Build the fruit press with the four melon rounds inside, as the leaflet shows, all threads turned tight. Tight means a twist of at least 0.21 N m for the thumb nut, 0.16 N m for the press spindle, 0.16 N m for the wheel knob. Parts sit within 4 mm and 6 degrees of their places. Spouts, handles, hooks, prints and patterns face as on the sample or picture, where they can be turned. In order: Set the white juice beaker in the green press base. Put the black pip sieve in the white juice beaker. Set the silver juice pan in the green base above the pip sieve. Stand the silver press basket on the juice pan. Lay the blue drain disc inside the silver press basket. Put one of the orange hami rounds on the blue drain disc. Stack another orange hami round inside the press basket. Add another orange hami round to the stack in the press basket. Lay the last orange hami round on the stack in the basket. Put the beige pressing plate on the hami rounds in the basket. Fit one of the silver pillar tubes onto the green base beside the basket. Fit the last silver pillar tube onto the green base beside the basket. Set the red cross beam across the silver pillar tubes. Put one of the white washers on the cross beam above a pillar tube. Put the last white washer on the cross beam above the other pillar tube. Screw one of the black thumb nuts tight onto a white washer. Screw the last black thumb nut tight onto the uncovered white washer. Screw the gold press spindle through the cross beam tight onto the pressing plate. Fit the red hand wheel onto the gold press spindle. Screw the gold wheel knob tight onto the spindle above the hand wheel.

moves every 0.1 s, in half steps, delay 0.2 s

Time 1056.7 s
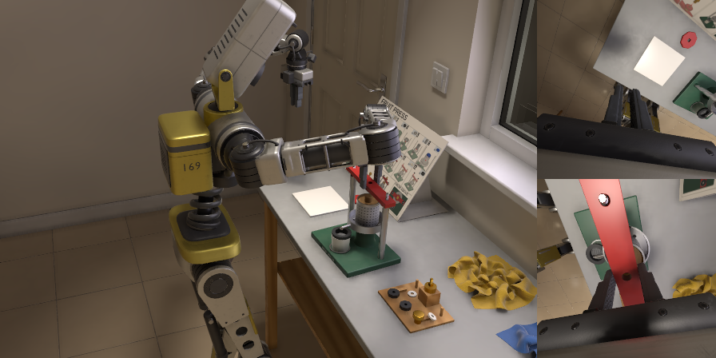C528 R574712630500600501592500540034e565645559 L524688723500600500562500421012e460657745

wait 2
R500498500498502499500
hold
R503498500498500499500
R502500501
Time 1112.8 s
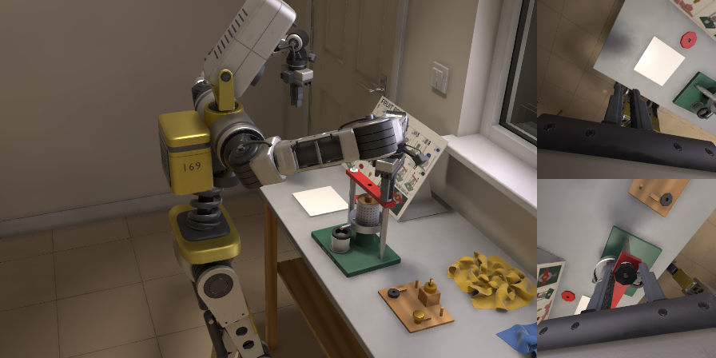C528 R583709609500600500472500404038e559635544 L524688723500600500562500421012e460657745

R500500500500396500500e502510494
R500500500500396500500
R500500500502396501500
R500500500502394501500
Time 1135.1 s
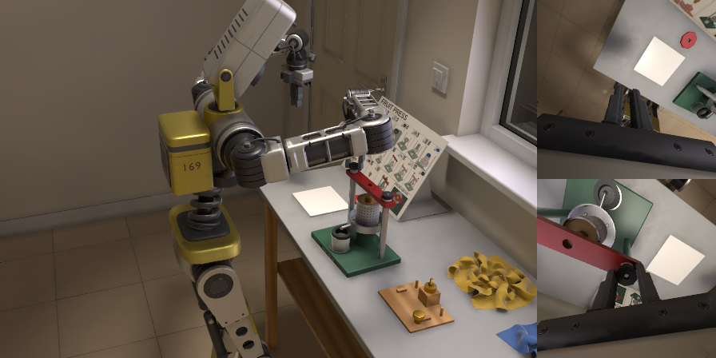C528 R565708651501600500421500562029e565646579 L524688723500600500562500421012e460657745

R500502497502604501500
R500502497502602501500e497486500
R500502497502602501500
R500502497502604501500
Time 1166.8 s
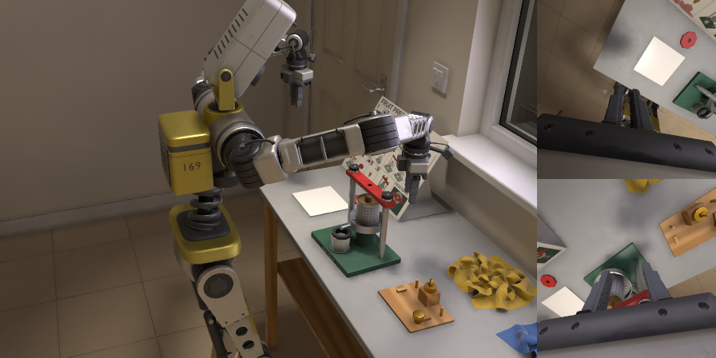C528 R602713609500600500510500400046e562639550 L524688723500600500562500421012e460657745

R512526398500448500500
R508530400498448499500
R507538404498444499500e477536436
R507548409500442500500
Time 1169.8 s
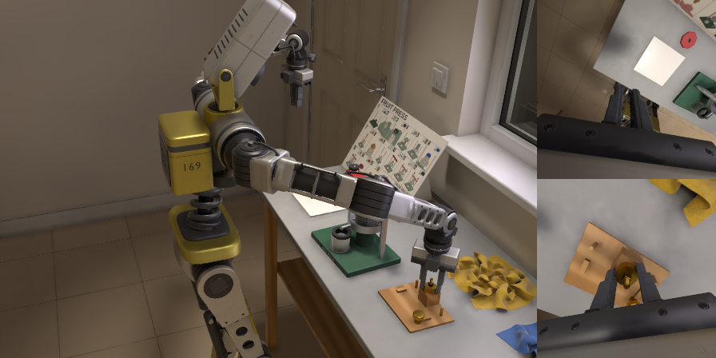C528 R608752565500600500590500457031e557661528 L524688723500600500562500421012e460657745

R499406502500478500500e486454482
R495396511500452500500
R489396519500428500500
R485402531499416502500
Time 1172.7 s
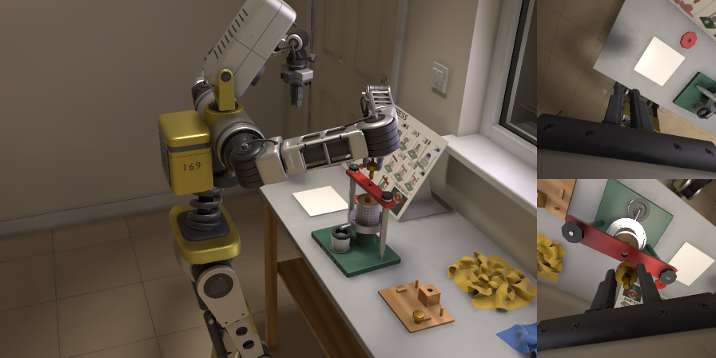C528 R575699632500600500411500545031e564641559 L524688723500600500562500421012e460657745

hold
hold
hold
R499502502
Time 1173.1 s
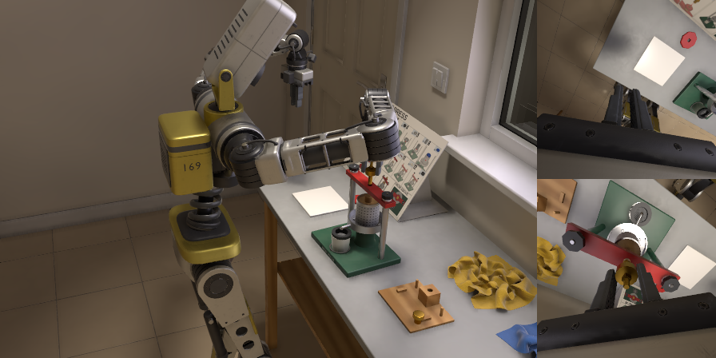C528 R574701630500600500411500546031e564641558 L524688723500600500562500421012e460657745

R499506502
R500510500
R500512500
R500512500
R500510500
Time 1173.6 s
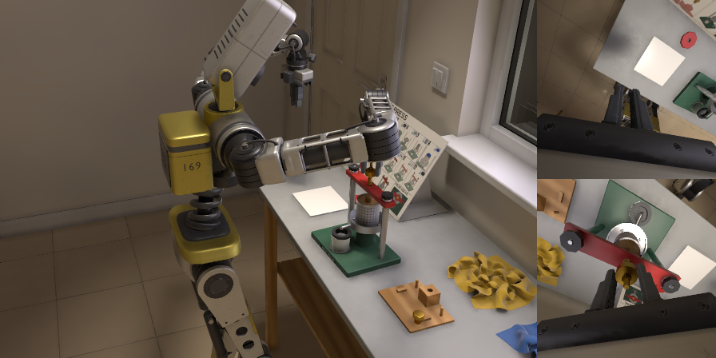C528 R574703630500600500411500546031e565642558 L524688723500600500562500421012e460657745

R500510500
R500510500
R500510500
R500510500
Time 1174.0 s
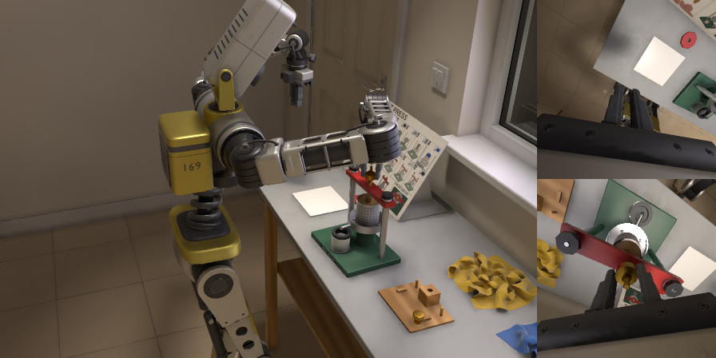C528 R574705630500600500411500546031e565644559 L524688723500600500562500421012e460657745

R498510499
R498510499
R500508500
hold
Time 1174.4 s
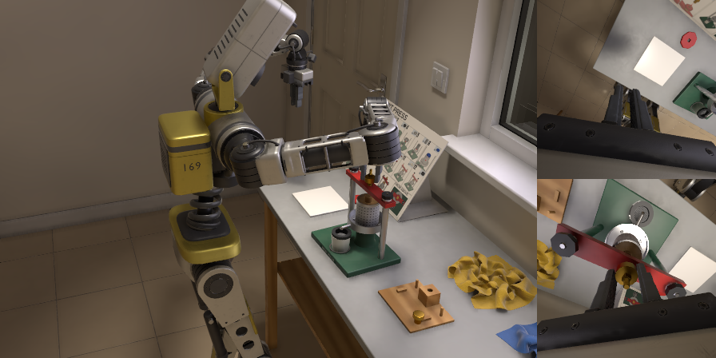C528 R574708630500600500411500545031e565645558 L524688723500600500562500421012e460657745

hold
R500500500500544503500
R500500500500588503500e498488503
R500500500502604501500
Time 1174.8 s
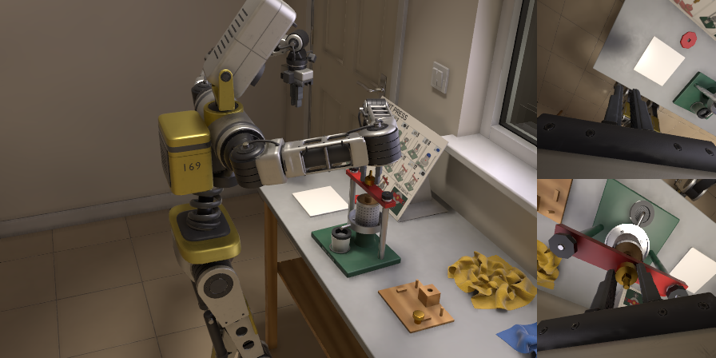C528 R574708630501600500418501557031e565645559 L524688723500600500562500421012e460657745

R500500500502604501500
R500500500502604501500
R500500500502604501500e496486502
R500500500502606501500
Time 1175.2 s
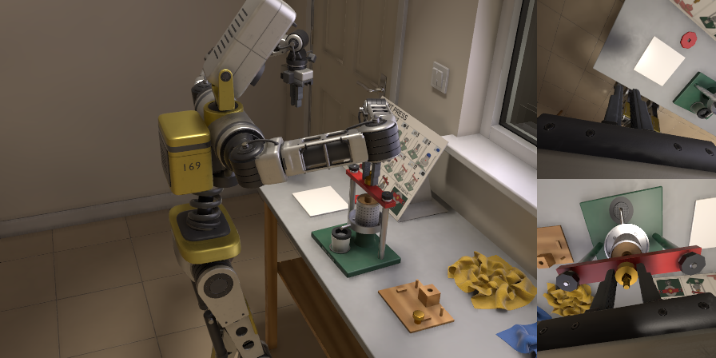C528 R574708630500600500472500596031e565642559 L524688723500600500562500421012e460657745

R500500500502606501500
R500500500502604501500
R500500500503604500500e494482501
R500500500501604498500
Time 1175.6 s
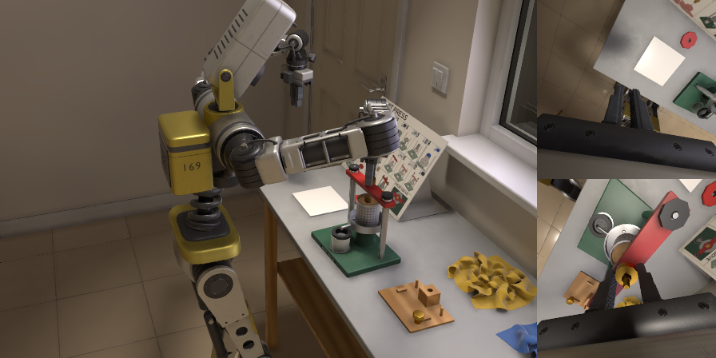C528 R574709630500600500558501582031e564639560 L524688723500600500562500421012e460657745

R498500499500604500500
R498500499500604500500
R498500499500604500500e494480505
R498500499500606500500
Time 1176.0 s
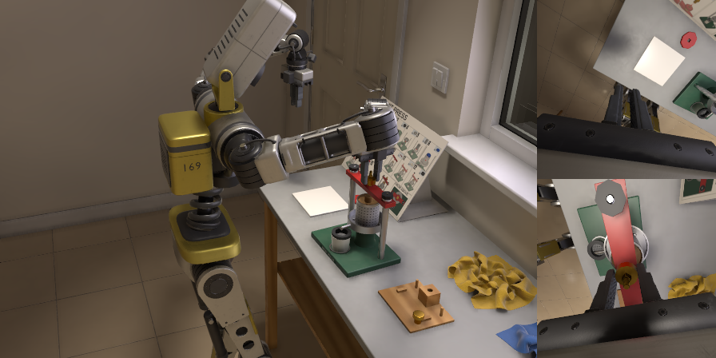C528 R574709630500600500597500526031e563636561 L524688723500600500562500421012e460657745

R498500499500606500500
R498500499500604500500
R498500499500604500500e490478510
R498500499500604500500
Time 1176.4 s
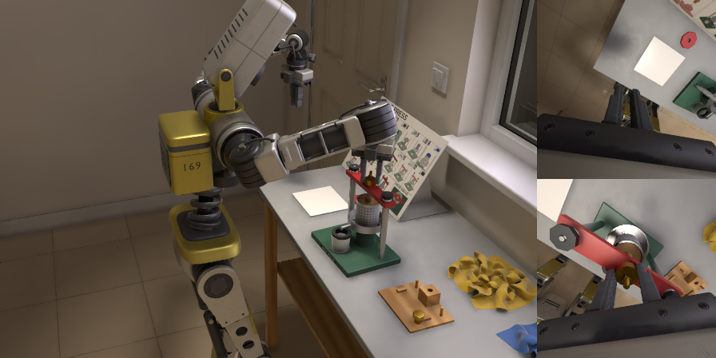C528 R574709630500600500586500449031e562632562 L524688723500600500562500421012e460657745

R498500499500604500500
R498500499500604500500
R498500499500604500500e488474513
R498500499500604500500
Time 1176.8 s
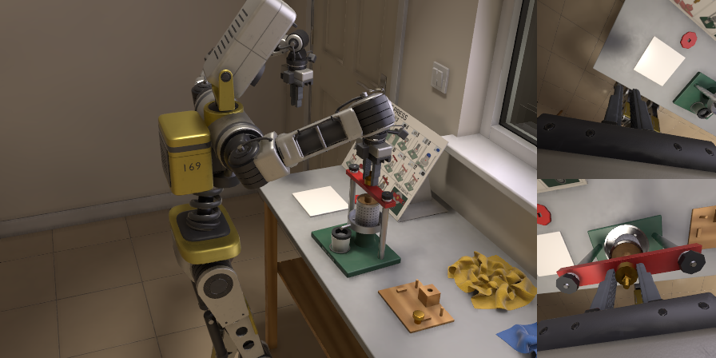C528 R574709630500600500514500401031e559627564 L524688723500600500562500421012e460657745

R497500500500604500500e495490506
R497500500500604500500
R497500500500606500500e500500500
R497500500500606500500
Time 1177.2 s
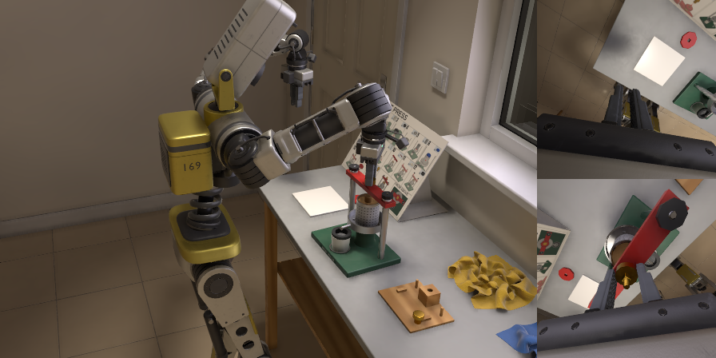C528 R574709630500600500448500415031e558624566 L524688723500600500562500421012e460657745

R497500500502596501510
R497500500500560500508
R499500502500522500500
R502500501
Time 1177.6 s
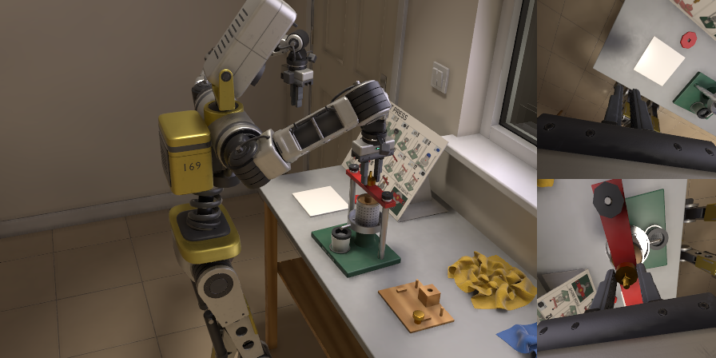C528 R574709630500600500403500474041e556622568 L524688723500600500562500421012e460657745

R501500498502492501500
R500500500500454500500
R500500500500414500500
R500500500500396500500
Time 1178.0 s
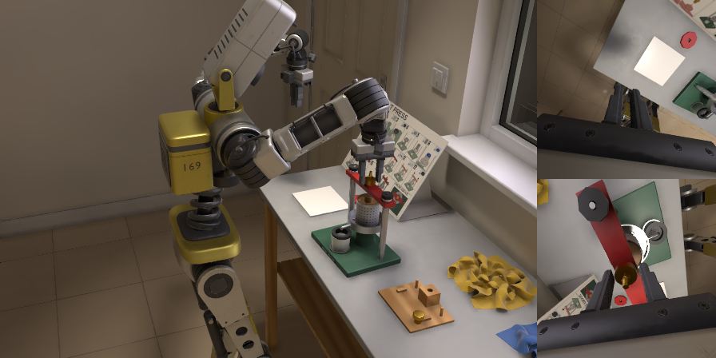C528 R574709630500600500408500462039e557623567 L524688723500600500562500421012e460657745

R501500498500394500500
R500500500500394500500
R500500500500392500500
R500500500500392500500
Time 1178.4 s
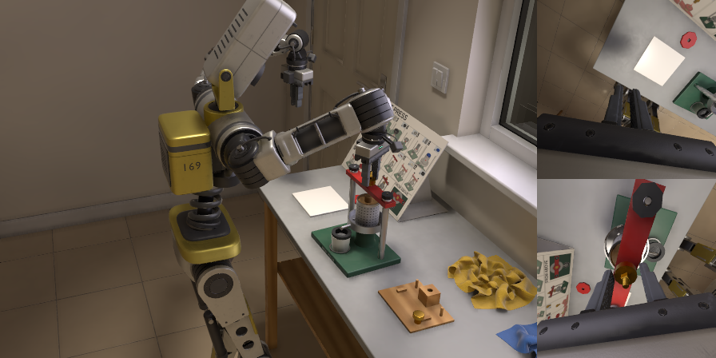C528 R574709630500600500463500407039e560629564 L524688723500600500562500421012e460657745

R500500500500394500500
R500500500501394498500e505514494
R500500500501392498500
R500500500500392500500
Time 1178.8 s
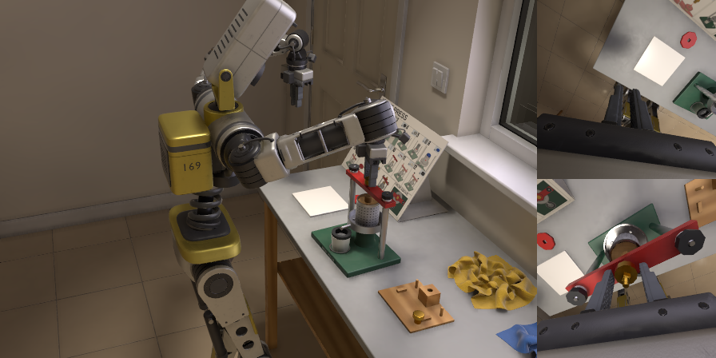C528 R574709630500600500542500409039e562633562 L524688723500600500562500421012e460657745

R502500501500394500500
R500500500500394500500
R500500500500394500500e504510498
R500500500500394500500
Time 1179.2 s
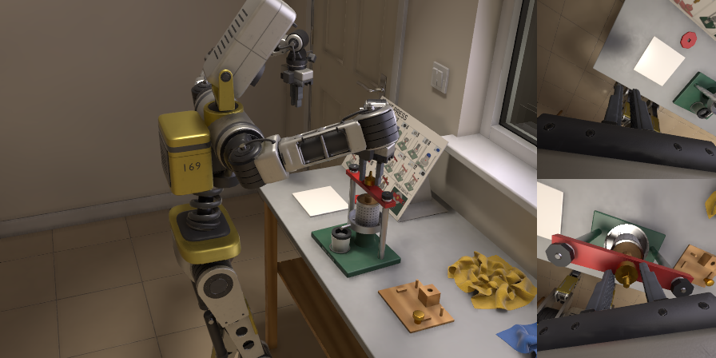C528 R574709630500600500595500468039e563638560 L524688723500600500562500421012e460657745

R500500500500392500500
R500500500500392500500
R500500500500394500500
R500500500500394500500e501508498
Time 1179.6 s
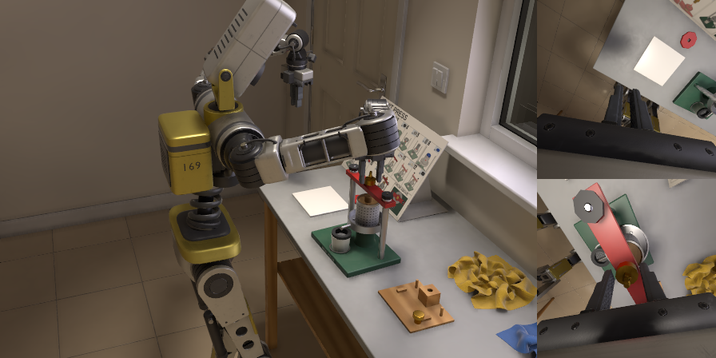C528 R574709630500600500592500538039e564641560 L524688723500600500562500421012e460657745

R500500500500392500500
R500500500500392500500
R500500500500394500500
R500500500500394500500
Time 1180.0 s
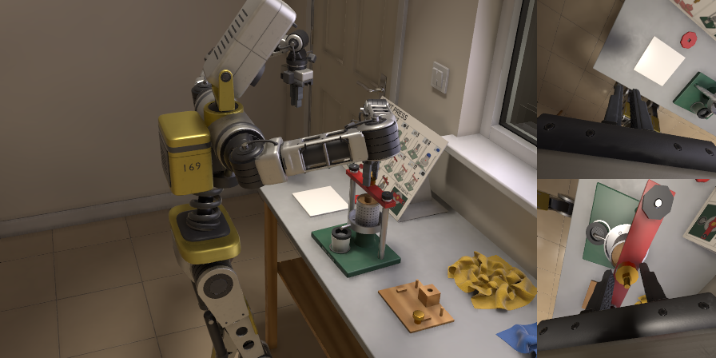C528 R574709630500600500526500596039e565643559 L524688723500600500562500421012e460657745

R500500500500394500500e501504498
R500500500500394500500
R500500500500400500500
R500500500500438500500
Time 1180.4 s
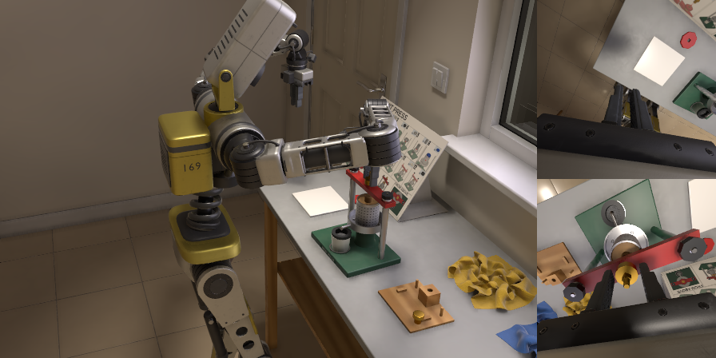C528 R574709630500600500458500591039e565645559 L524688723500600500562500421012e460657745

R500500500500478500500
hold
R500500500
R500500500500500500461
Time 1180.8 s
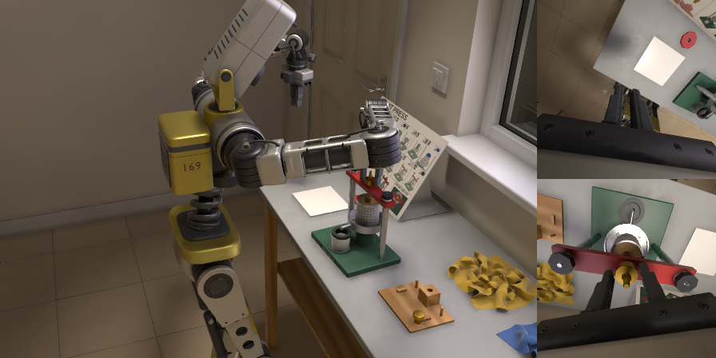C528 R574709630500600500427500568039e566647559 L524688723500600500562500421012e460657745

hold
hold
hold
R500500500500508500500
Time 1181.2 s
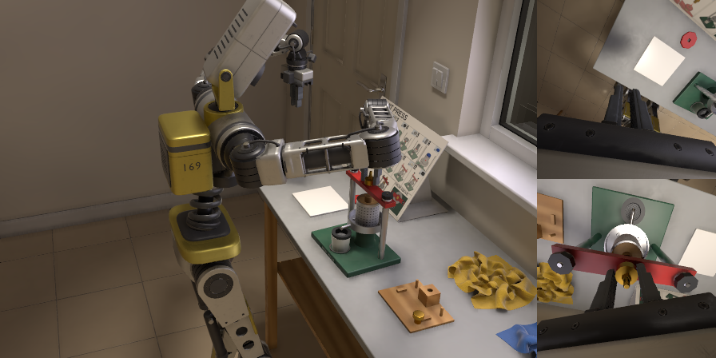C528 R574709630500600500427500568031e566646559 L524688723500600500562500421012e460657745

R500500500500546500500
R500500500500586500500
R500500500500604500500e497486500
R500500500500608500500
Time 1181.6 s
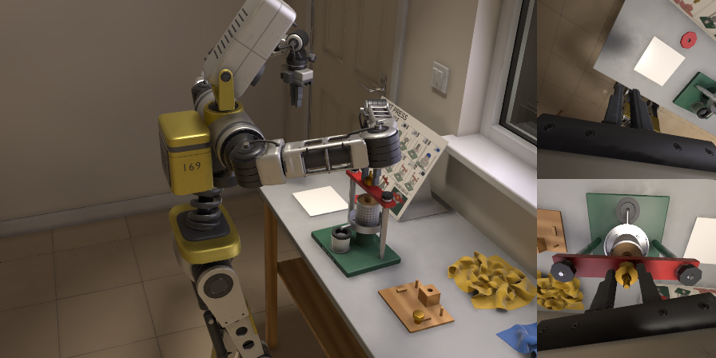C528 R574709630500600500453500588031e566646559 L524688723500600500562500421012e460657745

R500500500500608500500
R500500500500606500500
R500500500500606500500e496484502
R500500500500608500500
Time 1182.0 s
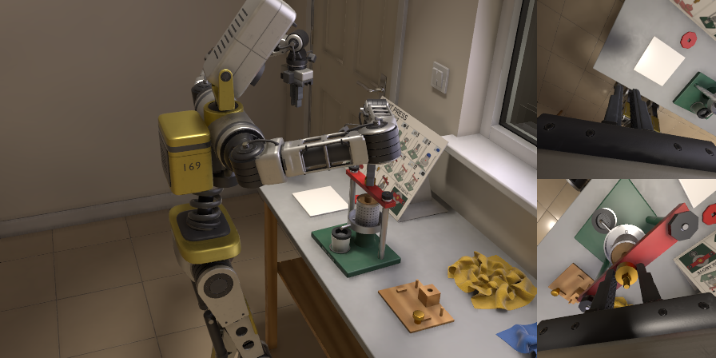C528 R574709630500600500541500591031e565644559 L524688723500600500562500421012e460657745

R500500500500608500500
R498500499500608500500
R500500497500608500500e495482504
R498500499500608500500
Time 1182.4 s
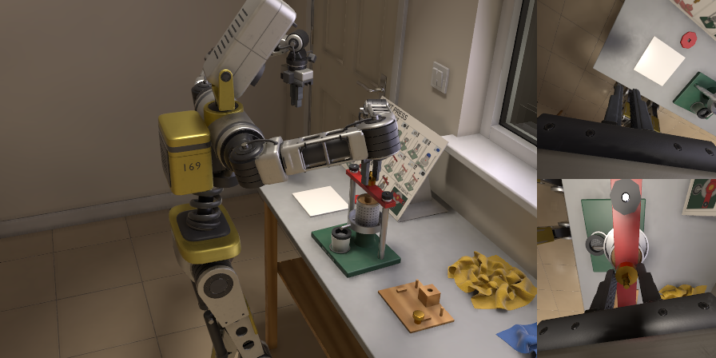C528 R574709630500600500591500541031e564641560 L524688723500600500562500421012e460657745

R498500499500608500500
R498500499500606500500
R498500499500606500500e494480505
R498500499500608500500
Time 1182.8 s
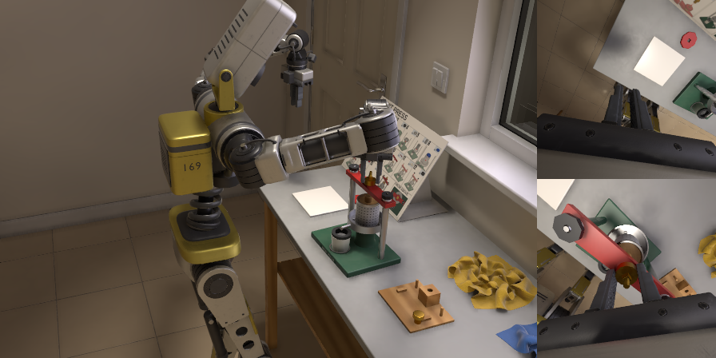C528 R574709630500600500588500453031e563637561 L524688723500600500562500421012e460657745

R498500499500608500500
R498500499500608500500
R498500499500608500500e491478506
R498500499500608500500
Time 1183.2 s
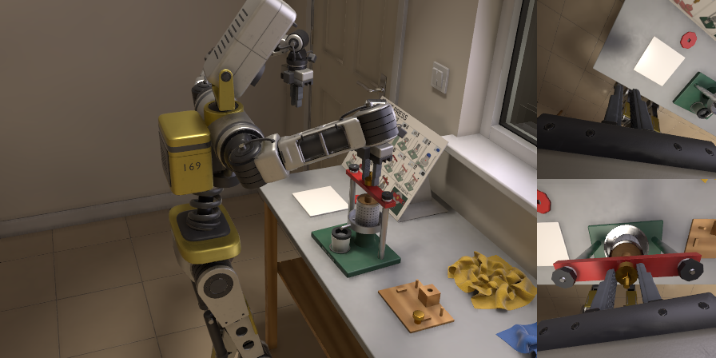C528 R574709630500600500526500403031e562633562 L524688723500600500562500421012e460657745

R498500499500606500500
R497500500500606500500
R497500500500608500500
R497500500502608501500e486472512
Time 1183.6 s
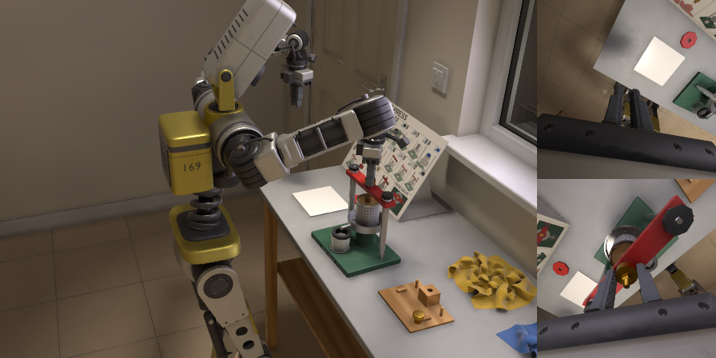C528 R574709630500600500457500410031e560629564 L524688723500600500562500421012e460657745

R497500500502608501500
R497500500500600500510
R497498500500562500508
hold
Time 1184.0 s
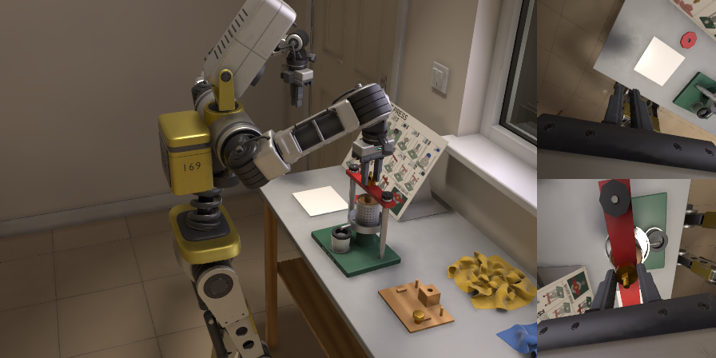C528 R574709630500600500405500468036e557623567 L524688723500600500562500421012e460657745

hold
R503502500500492500500
R502502501500456500500
R500500500500416500500
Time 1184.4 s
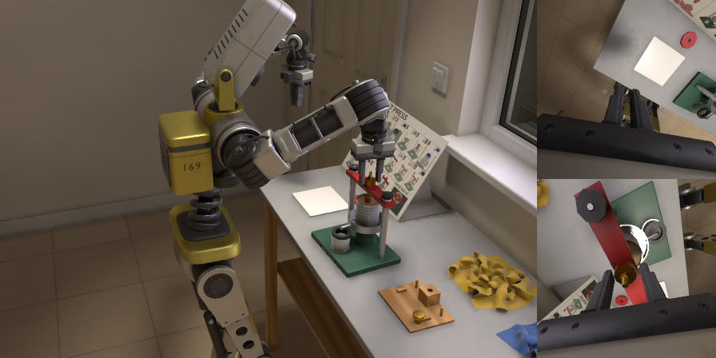C528 R574709630500600500404500471039e557623567 L524688723500600500562500421012e460657745

R500500500500396500500
R500500500500392500500
R500500500500394500500
R500500500500394500500
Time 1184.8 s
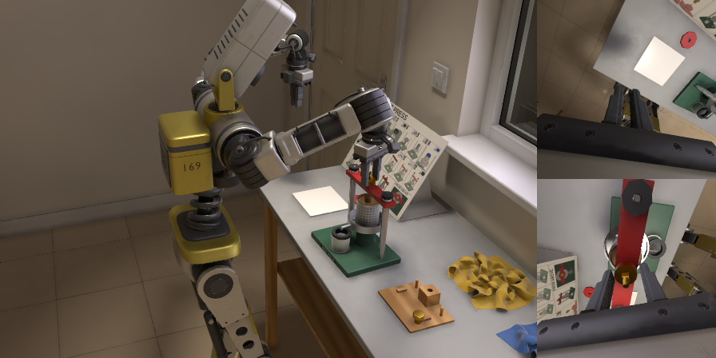C528 R574709630500600500452500412039e560628564 L524688723500600500562500421012e460657745

R500500500500392500500
R500500500500394500500e506514492
R500500500500394500500
R500500500500392500500
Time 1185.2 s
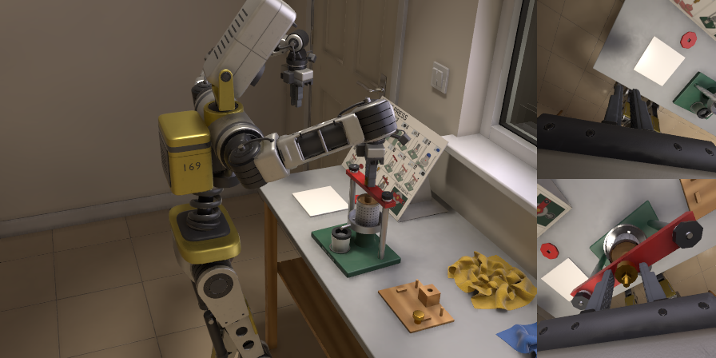C528 R574709630500600500521500402039e562633562 L524688723500600500562500421012e460657745

R500500500500394500500
R500500500500394500500
R500500500500392500500e504512495
R500500500500392500500
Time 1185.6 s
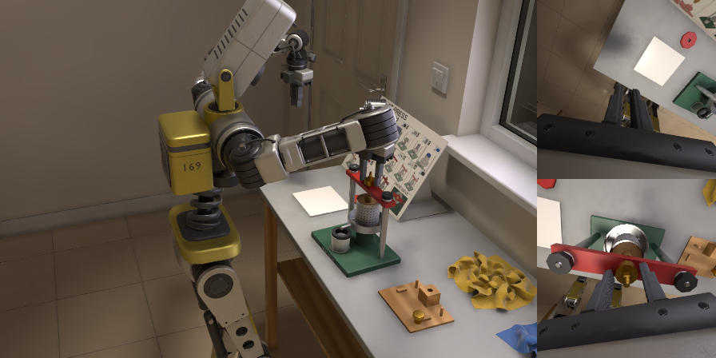C528 R574709630500600500585500448039e563637561 L524688723500600500562500421012e460657745

R500500500500394500500
R500500500500394500500
R500500500500394500500
R500500500500394500500e502510497
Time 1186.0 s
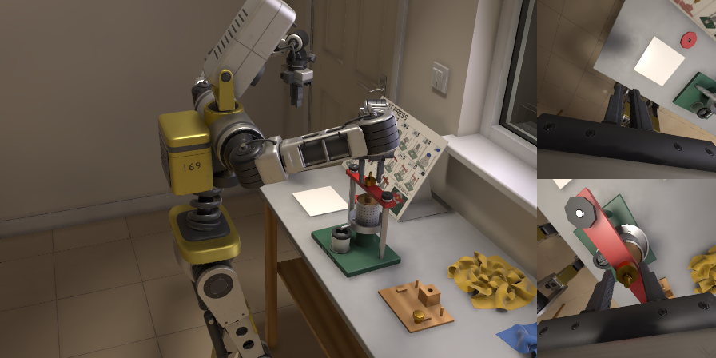C528 R574709630500600500597500526039e564640560 L524688723500600500562500421012e460657745

R500502500500394500500
R500500500500392500500
R500500500500392500500
R500500500500394500500e501504498
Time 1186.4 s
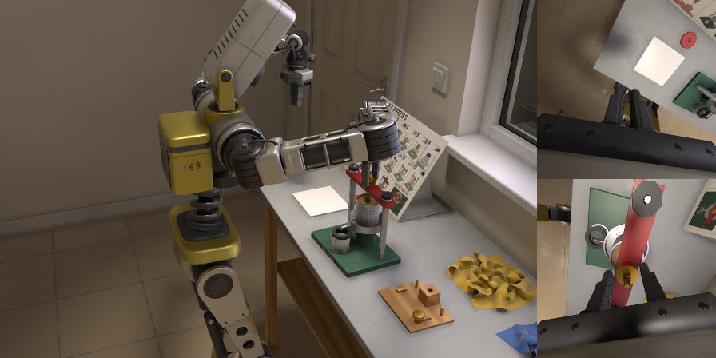C528 R574709630500600500548500588039e565643559 L524688723500600500562500421012e460657745

R500500500500394500500
R500500500500392500500
R500500500500392500500
R500500500498402499500
